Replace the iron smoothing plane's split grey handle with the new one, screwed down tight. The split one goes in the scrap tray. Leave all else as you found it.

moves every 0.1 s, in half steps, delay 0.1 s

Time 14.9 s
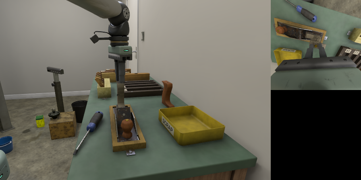C517 R482538399500600500451500587020e427466328

R500500500500524500500
R500500500500568500500
R500500500500598500500
R500500500500608500500
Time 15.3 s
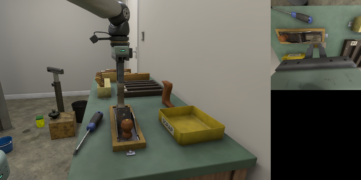C517 R482538399500600500483500599020e426465329

R500500500500608500500
R500500500500608500500
R500500500500608500500
R500500500500608500500
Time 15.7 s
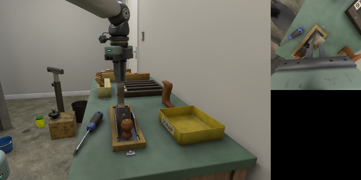C517 R482538399500600500562500578020e423464332

R500500500500608500500
R500500500500608500500
R500500500498606501500
R500500500498606501500
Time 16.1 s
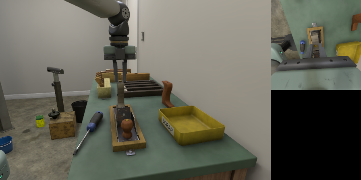C517 R482538399500600500600500506020e420464335

R500500500500608500500
R500500500500608500500
R500500500500608500500
R500500500499608498500
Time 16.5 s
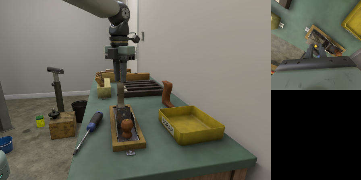C517 R482538399500600500572500431020e417464338

R498498501500608500500
R500500500500608500500
R502500499500608500500
R500500500500608500500
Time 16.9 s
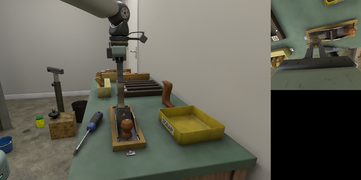C517 R482538399500600500497500400020e415463341

R500500500500608500500
R500500500500608500500
R498500501500608500500
R500500500500608500500
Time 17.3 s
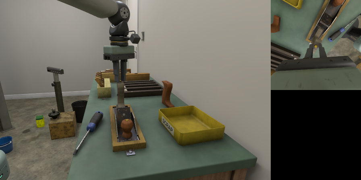C517 R482538399500600500423500436020e412464344

R500500500500606500500
R500502500500606500500
R500502500500608500500
R500500500500608500500e485504523
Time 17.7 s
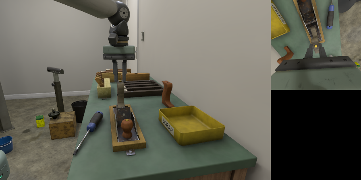C517 R482538399500600500401500513020e410464347

R500500500500584500500
R498500501499538498500
hold
R500500500500500500500
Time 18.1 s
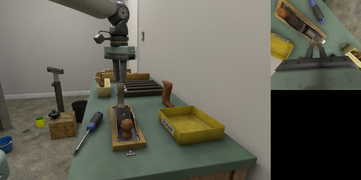C517 R482538399500600500419500558020e407465350

R500500500500500500481
hold
hold
hold
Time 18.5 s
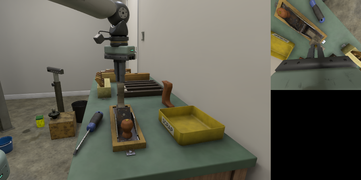C517 R482538399500600500419500558009e407465350

R500500500500474500500
R500500500500430500500
R500500500500402500500
R500500500500394500500
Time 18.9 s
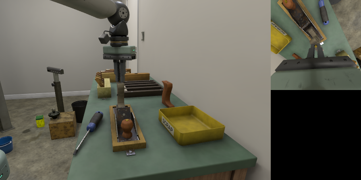C517 R482538399500600500403500526009e408464349

R500500500500392500500
R500500500500392500500
R500500500498392501500
R500500500498392501500
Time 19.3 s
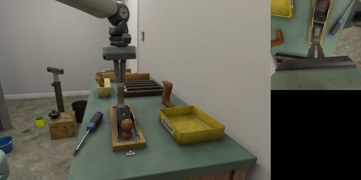C517 R482538399500600500416500446009e411464345

R500500500500392500500
R500500500501392502500
R500500500501394502500
R500500500500392500500
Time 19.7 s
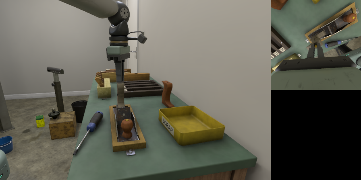C517 R482538399500600500483500401009e414463342

R500500500500392500500
R500500500500392500500
R500500500500392500500
R500500500500392500500
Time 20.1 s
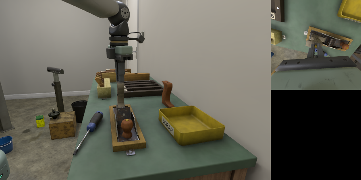C517 R482538399500600500562500422009e416463339

R500500500500392500500
R500500500500392500500
R500500500500392500500
R500500500500394500500
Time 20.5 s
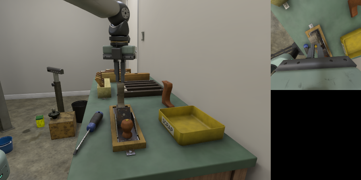C517 R482538399500600500600500494009e419464336

R500500500500394500500
R500500500500392500500
R500500500500392500500
R500500500500392500500
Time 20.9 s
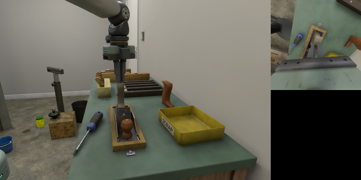C517 R482538399500600500572500570009e422464333

R500500500500392500500
R500500500500392500500
R500500500500392500500
R500500500500392500500
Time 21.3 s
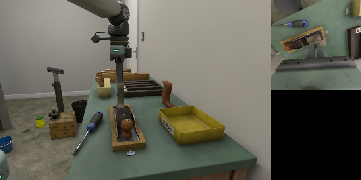C517 R482538399500600500497500600009e425465330

R500500500500418500500
R500500500500462500500
hold
hold
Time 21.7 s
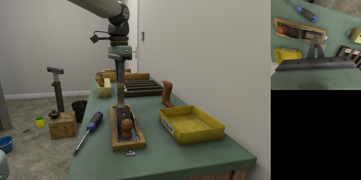C517 R482538399500600500450500587009e427466328

R500500500500500500510
hold
R500500500500508500500
R500500500500548500500
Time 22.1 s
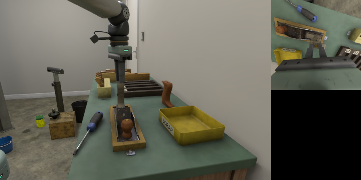C517 R482538399500600500451500587019e427466328

R500500500500588500500
R500498500500604500500
R500500500500606500500
R500500500500608500500
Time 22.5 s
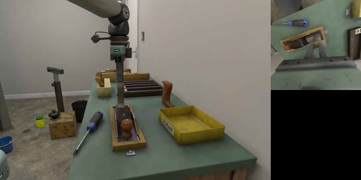C517 R482538399500600500515500599019e425465330

R500500500500608500500
R500500500500608500500
R500500500500608500500
R500500500500608500500
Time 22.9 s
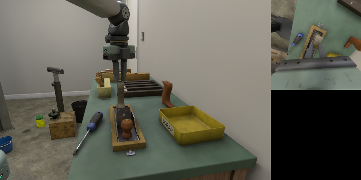C517 R482538399500600500583500555019e422464333

R500500500500608500500
R500500500500608500500
R500500500500606500500
R500500500500608500500
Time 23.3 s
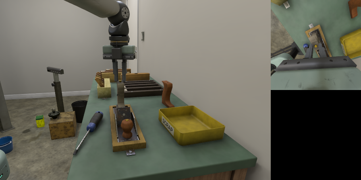C517 R482538399500600500597500475019e419463336

R500500500500608500500
R500500500500608500500
R500500500500608500500e485500520
R500500500500608500500
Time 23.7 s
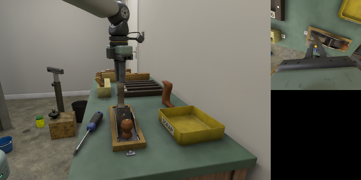C517 R482538399500600500547500412019e416463339

R500500500500608500500
R502500499500606500500
R500500500500606500500
R500500500500608500500
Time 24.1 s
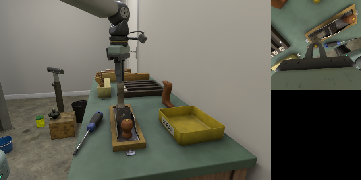C517 R482538399500600500466500406019e413463342

R500500500500608500500
R500500500500608500500
R498500501500608500500
R500500500500608500500
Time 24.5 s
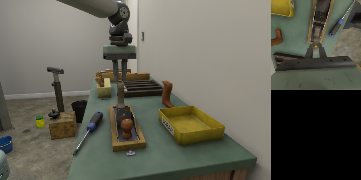C517 R482538399500600500407500462019e411464345

R500500500500608500500
R500500500500608500500
R500500500500600500500
R500500500500560500500
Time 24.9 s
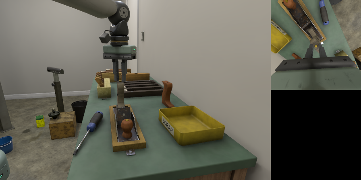C517 R482538399500600500410500543019e409464348

R500500500499520498500
hold
R500500500500500500481
hold
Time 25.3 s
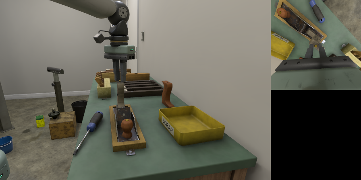C517 R482538399500600500419500558019e408464349

hold
hold
R500500500500492500500
R500500500500454500500
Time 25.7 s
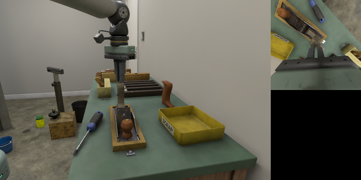C517 R482538399500600500418500557009e408464349

R500500500500412500500
R500500500500394500500
R500500500500392500500
R500500500500392500500
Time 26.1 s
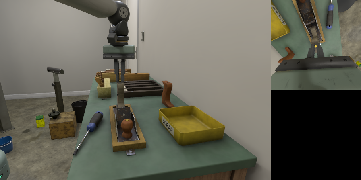C517 R482538399500600500400500495009e410464347

R500500500500392500500
R500500500500392500500
R500500500500392500500
R500500500500394500500
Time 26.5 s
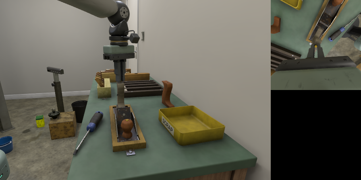C517 R482538399500600500437500423009e412463344

R500500500500394500500
R500500500500392500500
R500500500500392500500
R500500500500392500500
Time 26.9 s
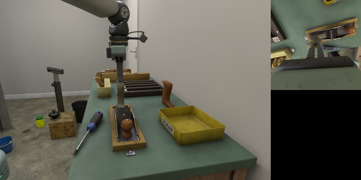C517 R482538399500600500514500401009e415463341

R500500500500392500500
R500500500500392500500
R500500500500392500500
R500500500500392500500
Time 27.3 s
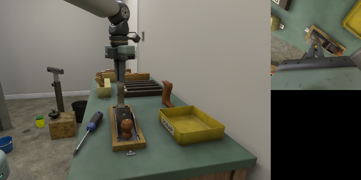C517 R482538399500600500583500444009e417463338

R500500500500392500500
R500500500500392500500
R500500500500392500500
R500500500500392500500
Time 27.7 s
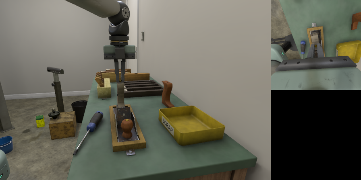C517 R482537399500600500597500525009e420464335

R500500500500392500500e508502494
R500500500500392500500
R500500500500392500500
R500500500500392500500
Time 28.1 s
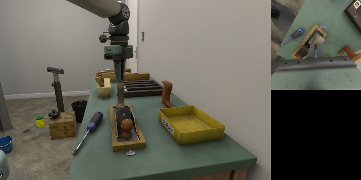C517 R482537399500600500547500588009e422464333

R500500500500394500500
R500500500500394500500
R500500500500400500500
R500500500500438500500
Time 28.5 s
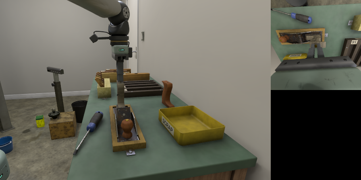C517 R482537399500600500467500594009e426465330

R500500500500480500500
R500500500500496500500
hold
hold
R500500500500500500510
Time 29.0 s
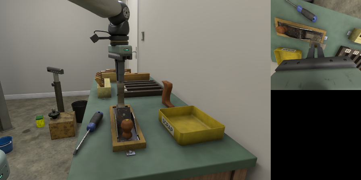C517 R482537399500600500450500587009e427466329

hold
hold
hold
R500500500500508500500
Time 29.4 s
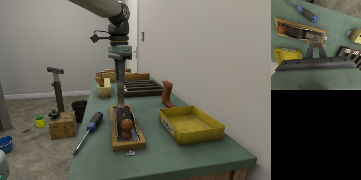C517 R482537399500600500450500587019e427466329

R500500500500548500500
R500500500500588500500
R498500501500604500500
R500500500500608500500
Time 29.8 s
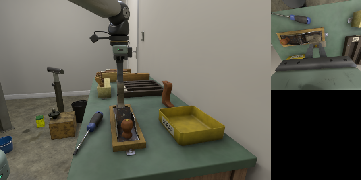C517 R482537399500600500494500600019e425465330

R500500500500608500500
R500500500500608500500
R500500500500608500500
R500500500500606500500
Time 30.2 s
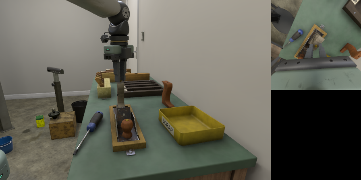C517 R482537399500600500570500571019e422464333

R500500500500608500500
R500500500500608500500
R500500500500608500500
R500500500500608500500
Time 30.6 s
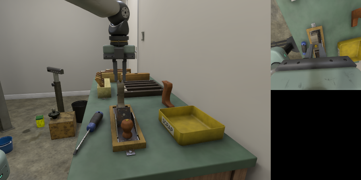C517 R482537399500600500600500496019e419463336

R500500500500608500500
R500500500498608501500
R500500500500608500500
R500500500500606500500
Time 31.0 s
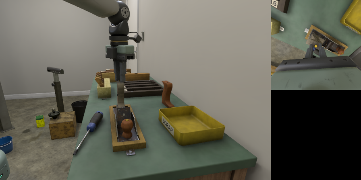C517 R482538399500600500564500423019e417463338

R500500500500606500500
R501502502500608500500
R500500500500608500500
R500498500500608500500
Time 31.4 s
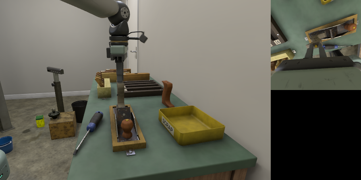C517 R482538399500600500486500401019e414463341

R500500500500608500500
R500500500500608500500
R500500500500608500500
R500500500500608500500
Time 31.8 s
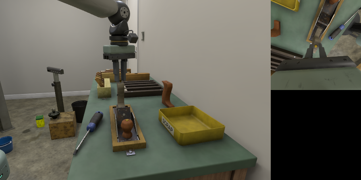C517 R482537399500600500417500444019e412464344

R500500500500608500500
R500500500500608500500
R500502500499606498500
R500502500500600500500e485506520
